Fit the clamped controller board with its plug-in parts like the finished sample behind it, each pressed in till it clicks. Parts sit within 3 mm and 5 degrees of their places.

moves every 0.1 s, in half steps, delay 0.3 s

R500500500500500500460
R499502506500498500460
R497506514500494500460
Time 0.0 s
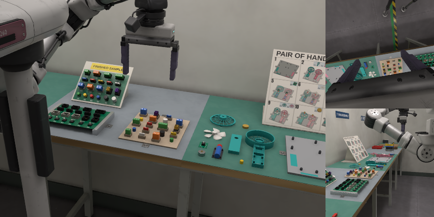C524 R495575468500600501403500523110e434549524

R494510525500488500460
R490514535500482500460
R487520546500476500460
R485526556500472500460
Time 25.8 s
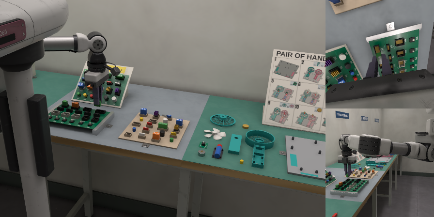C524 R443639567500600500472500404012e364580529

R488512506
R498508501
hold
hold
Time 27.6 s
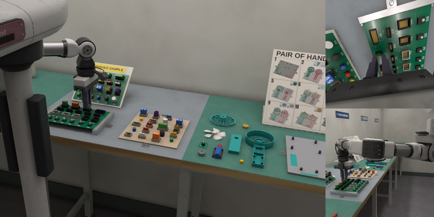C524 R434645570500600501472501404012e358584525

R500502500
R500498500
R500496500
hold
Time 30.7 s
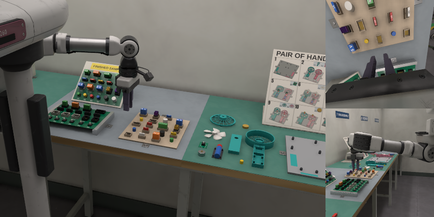C524 R477639555500600500472500404022e390578538

R574510474
R558512479
R540514485
R520516492
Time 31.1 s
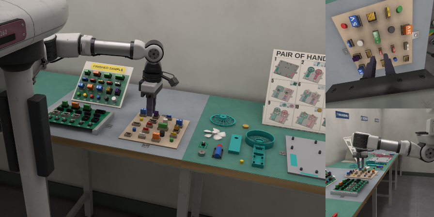C524 R498640548500600500472500404022e410579540

R507514497
hold
hold
hold
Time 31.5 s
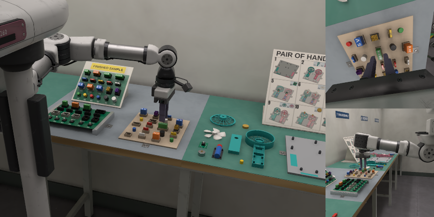C524 R507643545500600500472500404022e419581539

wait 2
R500514502
R500528502
R500528502
R500518500
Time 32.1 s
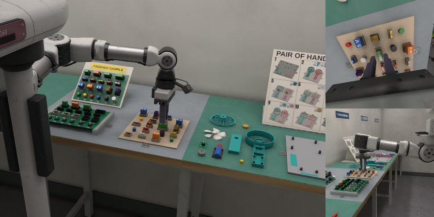C524 R508644545500600500472500404022e419581539

R500508500
hold
R500500500502500500478
hold
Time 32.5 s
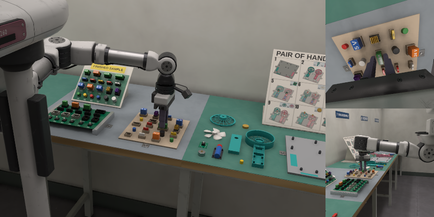C524 R508649545500600500472500404022e419584540

hold
hold
hold
hold
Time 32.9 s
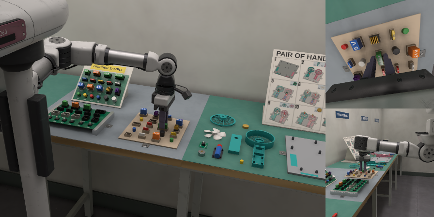C524 R508649545500600500472500404022e419583540

hold
hold
R500488500
R498476501
R482466506
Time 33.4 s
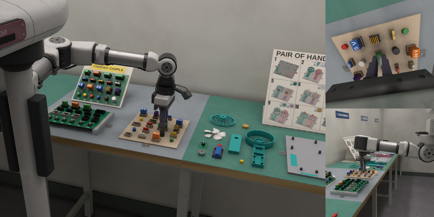C524 R508649545500600500472500404012e419583540

R464464514
R442468521498500500500
R424476528
R410484533
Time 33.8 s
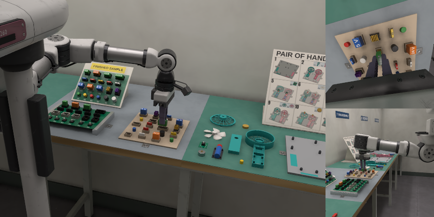C524 R506645546500600501472501404012e417581540

R404488535e411500494
R401494537
R401500537
R401502537
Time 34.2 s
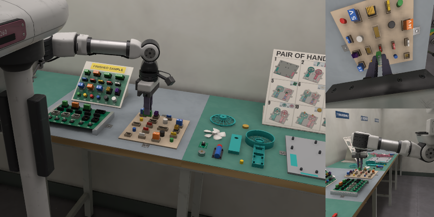C524 R493640550500600500472500404012e402578539

R402502535
R410504533
R421508529
R437510524
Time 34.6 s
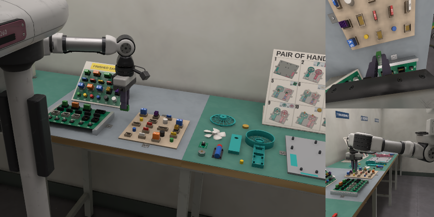C524 R469639559500600500472500404012e383579536

R453510518
R473512510
R489514504
hold
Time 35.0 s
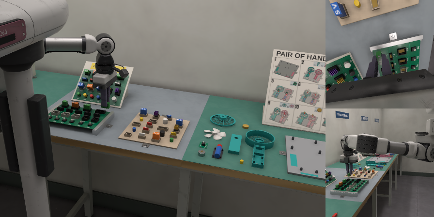C524 R451640565500600500472500404012e369580531

hold
R500500500
hold
hold
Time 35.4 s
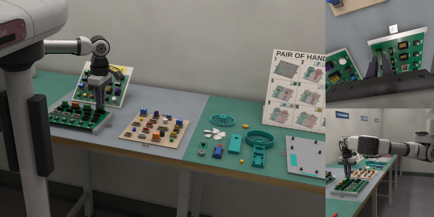C524 R448642566500600500472500404012e366581530

R500506500
R500510502
R498514500
R498516500
R498522500
R498528500
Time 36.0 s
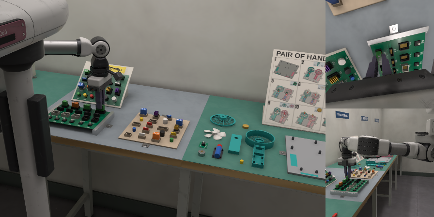C524 R447644566500600500472500404012e367581530

R498532500
R498536500
R498534500
hold
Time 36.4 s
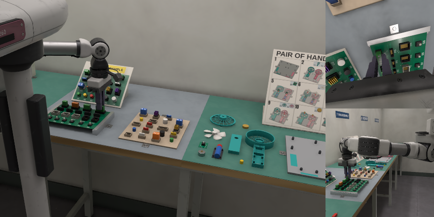C524 R447645566501600501472501404012e366582530

R498520500
R498510500
R498502500
R500498500
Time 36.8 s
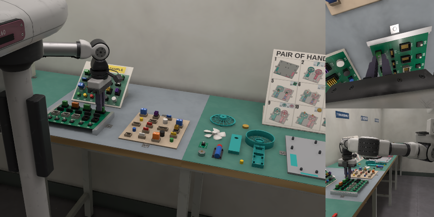C524 R447645566500600501472501404012e366582530

R500496500
hold
hold
hold
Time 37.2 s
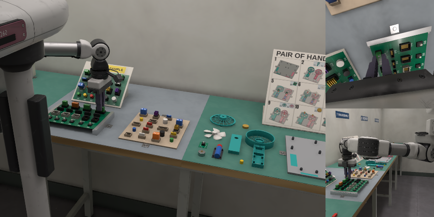C524 R447645566500600501472501404012e366582530

hold
R500500500
hold
hold
hold
R500500500500500500510
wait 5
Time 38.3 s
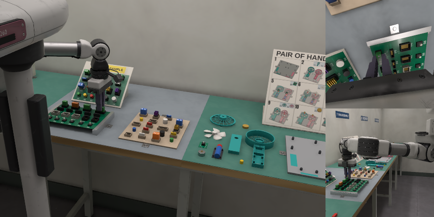C524 R447645566500600500472500404016e366582530

R500494500
R500482500
R508474500
R533478499
R558484499500500500492
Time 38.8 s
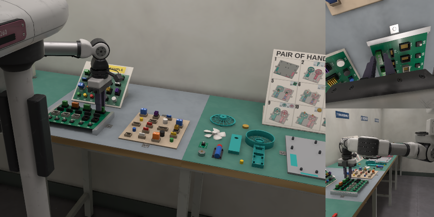C524 R448644566500600500472500404022e366582530

R578490500
R591492498
R601496497
R606498496
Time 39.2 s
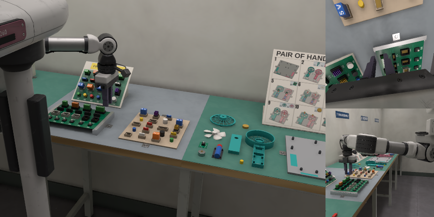C524 R456640567500600500472500404022e372580532

R608500496
R607500498
R607504498
R603508497
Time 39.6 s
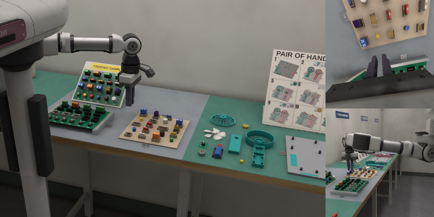C524 R478639566500600500472500404014e391579538

R593512497
R579514498
R560518499
R539518499
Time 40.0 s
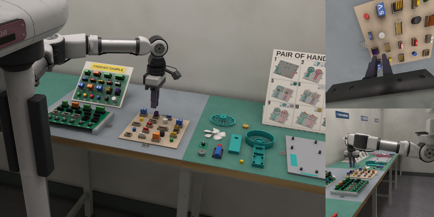C524 R501640566500600500472500404014e414581540

R520518501
R508514502
R502508500
hold
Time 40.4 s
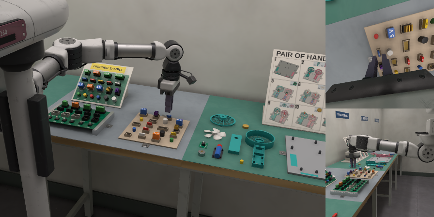C524 R513644566500600500472500404014e428583538

R498500500
hold
hold
hold
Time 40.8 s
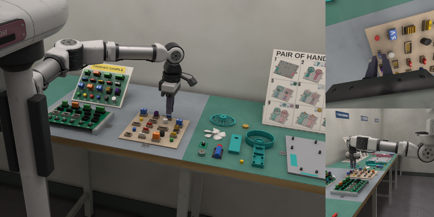C524 R513645566500600500472500404014e429584538

R500512500
R500522500
R500522500
R500514500
hold
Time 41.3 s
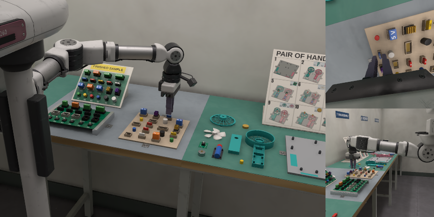C524 R513646566500600500472500404014e429585538

R500502500
R500502500500500500486
hold
R500500500
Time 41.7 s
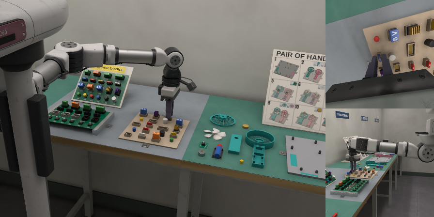C524 R513650566500600500472500404014e429586538

hold
hold
hold
hold
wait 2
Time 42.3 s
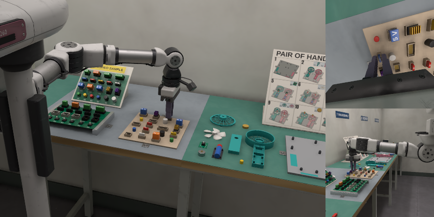C524 R513650566500600500472500404014e429587538

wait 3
R500488500
R498476500
R487464501
R471458501
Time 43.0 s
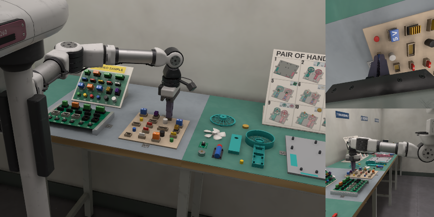C524 R513650566500600500472500404004e429586538

R446462502
R425470503
R411476504
R403484502
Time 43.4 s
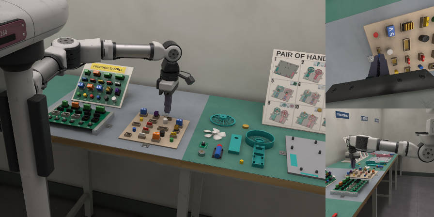C524 R510643566500600501472501404004e425583539

R399492503
R399496503
R399498503
R399500503
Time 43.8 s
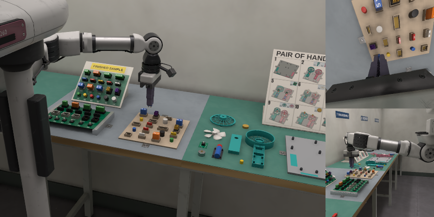C524 R492637567501600501472501404004e406579540

R396500505
R396500505e410504471
R399500503e417508468
R399502503
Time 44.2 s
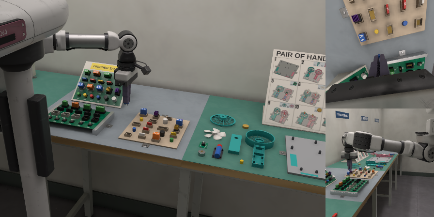C524 R469637567500600501472501404004e385577536

R399502503
R397500503
R397502503498500501500
R401506504
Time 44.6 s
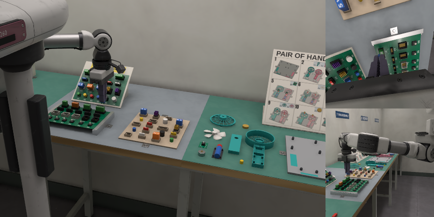C524 R447637567500600501472501404004e366578529

R409510504
R419512502
R436516502
R454518502
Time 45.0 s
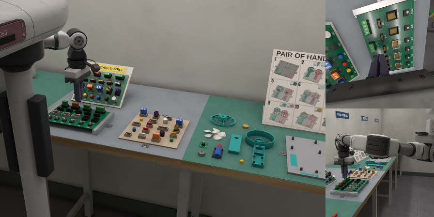C524 R425638568500600500472500404004e350579519

R475518500
R490516500
hold
hold
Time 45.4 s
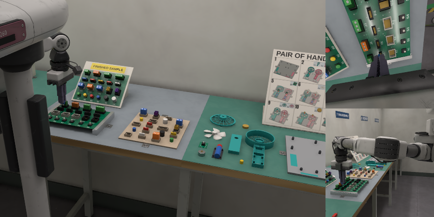C524 R410641568500600500472500404004e342581511

hold
hold
hold
R500506500
R500510500
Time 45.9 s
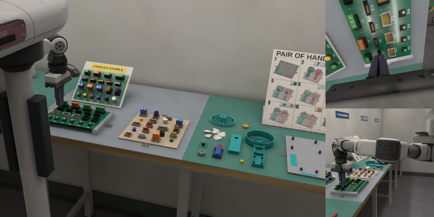C524 R409643568500600500472500404004e341582511

R500516498
R500518498
R499522498
R499528498
R499528498498500500500
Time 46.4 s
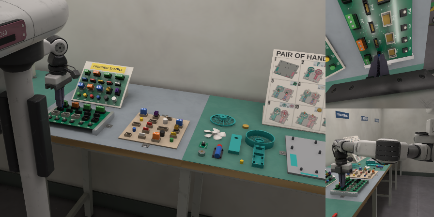C524 R409644568500600500472500404004e341583511

hold
hold
R499534498
R499542498
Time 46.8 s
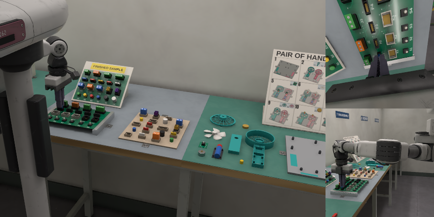C524 R409645568500600501472501404004e341583510

R499544498
hold
R499524498
R499510498
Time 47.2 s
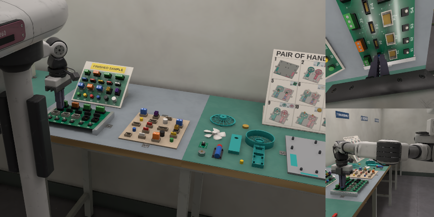C524 R409646568500600502472502404004e341584510

R500502500
R500498500
hold
hold
hold
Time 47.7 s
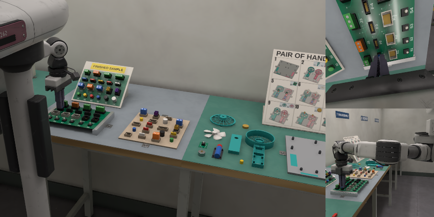C524 R409646568500600500472500404004e341583510

hold
hold
R500498500500500500510
R500498500500500500509
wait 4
R500494500
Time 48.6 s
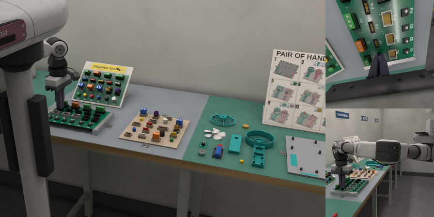C524 R409646568500600500473500404010e341583511

R500482498
R512476494
R534480487
R558486481
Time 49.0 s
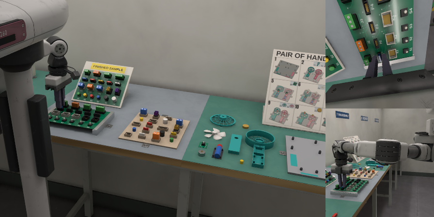C524 R409644568500600500472500404013e341583511

R576490474
R587492469
R594496464
R599498463
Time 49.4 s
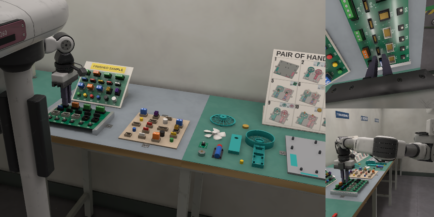C524 R418640565500600500472500404013e344580513

R601498464
R601500462e568500544
R599500461e572506543
R599500463e577498538
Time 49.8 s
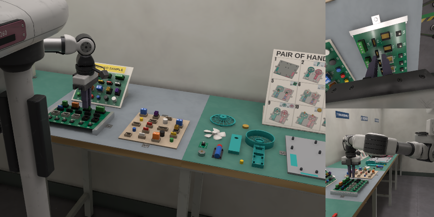C524 R439640557500600500473500404013e355578522

R601500464e584496536
R601502464
R599506463
R593508464
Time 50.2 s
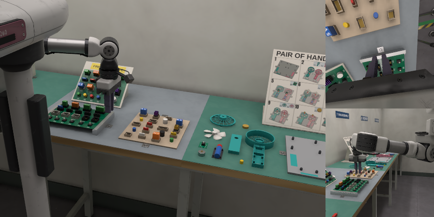C524 R461640549500600500472500404013e371578532

R585510468
R571514475
R554516480
R534516487
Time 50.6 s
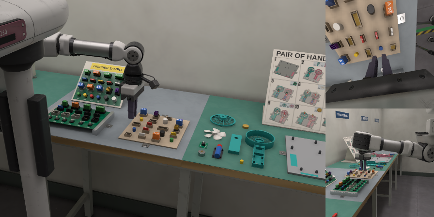C524 R482641542500600500472499404013e391578538

R516516493
R504512499
R500506500
hold
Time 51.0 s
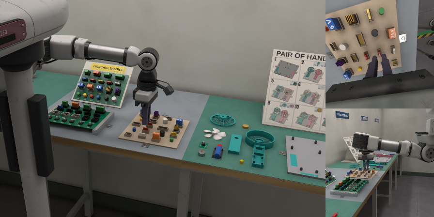C524 R492644538500600499472499404013e403579540

hold
hold
R500500500502500500500
hold
hold
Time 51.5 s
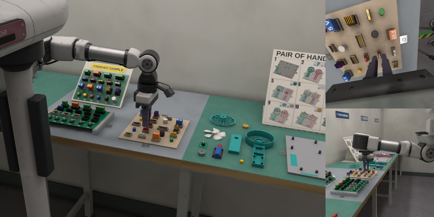C524 R492645538500600500472500404013e404580540

R500512500
R500522500
R500522500
R500514500
